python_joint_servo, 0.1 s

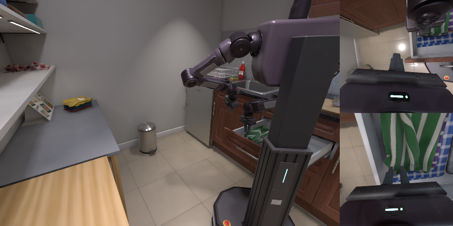R joints 11 -6 -38 56 8 -71 86, 412 -12 699, 1 -10 -99, -82 -58 5, 18. L joints 20 54 -62 116 -30 -49 34, 410 137 874, 44 -17 -88, -85 -40 -35, 0. Torso joints 848. Base. Camera -819 448 1356, 91 13 -39, 13 -99 -2
right.servo_j([0.192, -0.102, -0.664, 0.974, 0.137, -1.240, 1.495])
right.gripper.move(0.018)
left.servo_j([0.352, 0.942, -1.075, 2.021, -0.525, -0.864, 0.593])
left.gripper.move(0.000)
torso.move(0.848)
base.move(0.000, 0.000, 0.000)

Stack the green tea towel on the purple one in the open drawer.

right.servo_j([0.160, -0.073, -0.680, 1.068, 0.152, -1.276, 1.491])
left.servo_j([0.352, 0.942, -1.075, 2.022, -0.524, -0.864, 0.593])
